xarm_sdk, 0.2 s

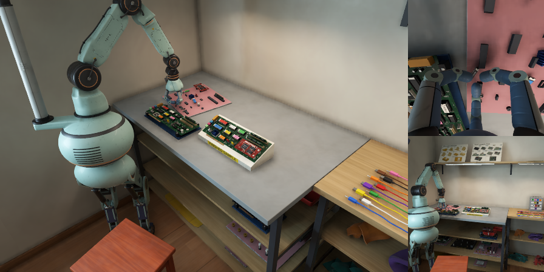R 223 -373 26, -1 1 -100, 0 -100 -1, 15, tips 0 -16 132, 14 8 133, -13 8 132. Base. Camera -1304 -469 805, 83 -2 -55, -7 -100 -6
arm.set_servo_cartesian([222.5, -372.5, 26.1, -179.5, 0.4, -0.2])
arm.set_gripper_position(90)
arm.move_thumb(0.0, -15.5, 132.5)
arm.move_index(13.6, 7.9, 132.8)
arm.move_middle(-13.1, 7.8, 132.4)
base.move(0.0, 0.0, 0.0)

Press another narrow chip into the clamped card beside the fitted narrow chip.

arm.set_servo_cartesian([223.4, -372.0, 16.0, -179.6, 0.3, -0.2])
arm.move_thumb(0.0, -15.6, 132.5)
arm.move_index(13.9, 8.0, 133.0)
arm.move_middle(-13.1, 8.0, 132.8)
